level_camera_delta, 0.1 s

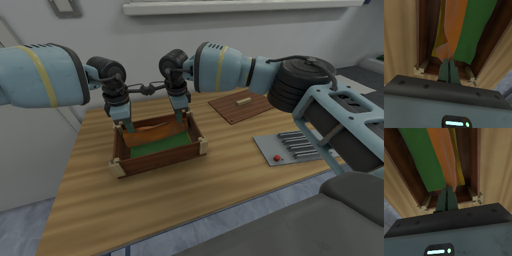R -51 365 412, 0 100 0, -31 0 95, 2. L -224 364 358, -1 100 -1, 31 -1 -95, 2. Base. Head -18 45. Camera 486, 0 71 71, 100 0 0

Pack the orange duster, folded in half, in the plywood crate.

R504512487500500500498 L504513486500500500498 B500500500
